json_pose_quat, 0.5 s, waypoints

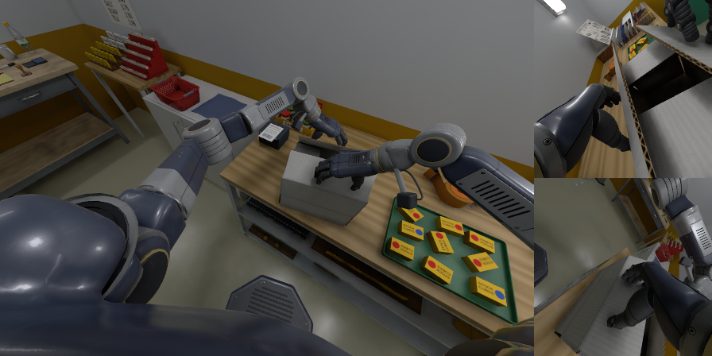R 436 -86 228, 20 -1 -98, -1 100 -1, 83, tips 15 -2 124, 21 95 125, 5 97 125, -6 99 121, -27 95 107. L 622 -47 182, 5 -15 -99, 1 99 -15, 84, tips 9 3 124, 19 -97 125, 4 -96 125, -12 -96 121, -27 -97 106. Base. Head 17 54. Camera 102 20 655, 56 17 -81, 30 -96 0
{"right": {"position": [0.436, -0.086, 0.228], "rotation": [0.102, -0.007, 0.995, -0.004], "gripper": 0.083, "thumb": [0.015, -0.002, 0.124], "index": [0.021, 0.095, 0.125], "middle": [0.005, 0.097, 0.125], "ring": [-0.006, 0.099, 0.121], "little": [-0.027, 0.095, 0.107]}, "left": {"position": [0.622, -0.047, 0.182], "rotation": [0.026, 0.001, 0.997, -0.074], "gripper": 0.084, "thumb": [0.009, 0.003, 0.124], "index": [0.019, -0.097, 0.125], "middle": [0.004, -0.096, 0.125], "ring": [-0.012, -0.096, 0.121], "little": [-0.027, -0.097, 0.106]}, "base": [0.000, 0.000, 0.000], "head": [0.300, 0.945]}

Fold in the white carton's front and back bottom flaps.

{"right": {"position": [0.471, -0.088, 0.222], "rotation": [0.065, -0.005, 0.997, -0.043], "index": [0.021, 0.095, 0.126], "middle": [0.003, 0.096, 0.126], "ring": [-0.013, 0.096, 0.122], "little": [-0.029, 0.097, 0.106]}, "left": {"position": [0.622, -0.047, 0.197], "rotation": [0.024, 0.001, 0.997, -0.076], "gripper": 0.062, "thumb": [0.016, -0.012, 0.126], "index": [0.021, -0.088, 0.126], "middle": [0.004, -0.092, 0.125], "little": [-0.027, -0.097, 0.107]}, "base": [0.000, 0.000, 0.001]}
